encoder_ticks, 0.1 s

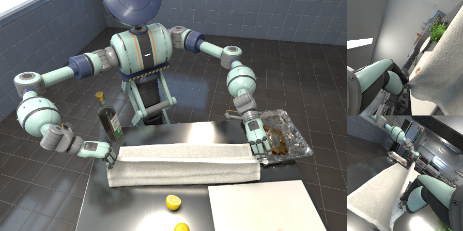R joints -57 113 55 84 144 -58 -63, 564 -369 147, 8 16 -98, 46 87 18, 0, tips 19 36 125, 22 52 126, 5 48 126, -13 47 122. L joints 90 23 -89 59 48 -28 19, 841 122 155, 62 9 -78, -67 57 -47, 0, tips 16 -40 125, 22 -55 126, 6 -42 123, -13 -47 121. Torso joints 379. Camera 1081 -341 842, -62 30 -72, 48 87 -5
1396,3332,2671,3001,3682,1383,1330,0,19,36,125,22,52,126,5,48,126,-13,47,122,3073,2315,1034,2725,2593,1734,2259,0,16,-40,125,22,-55,126,6,-42,123,-13,-47,121,379

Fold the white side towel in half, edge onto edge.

1383,3323,2645,3019,3730,1362,1232,0,20,70,107,18,28,114,5,37,120,-13,47,122,3016,2364,1077,2801,2483,1740,2349,0,20,-74,107,19,-34,116,5,-38,120,-12,-47,122,379
